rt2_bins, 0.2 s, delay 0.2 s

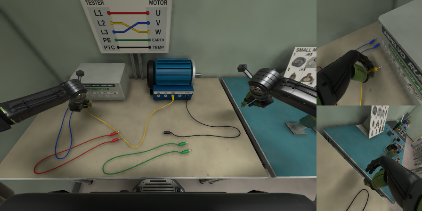R 454 -438 143, 7 2 -100, 30 -95 0, 21, tips 15 29 124, 24 65 125, 7 65 125, -10 40 66, -22 39 60. L 511 410 61, 31 -16 -94, 3 -98 18, 7, tips 15 -34 125, 23 -56 125, 7 -56 125, -10 -43 56, -22 -42 51. Base. Head 0 52. Camera 97 0 584, 62 0 -78, 0 -100 0

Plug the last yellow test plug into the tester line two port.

0 128 128 128 128 128 128 199 128 128 128 128 128 128 128 128 128 128 128 128 128 128 128 138 130 127 126 145 132 255 128 128 128 128 127 128 128 128 128 128 128 128 128 128 128 128 128 128 128 128
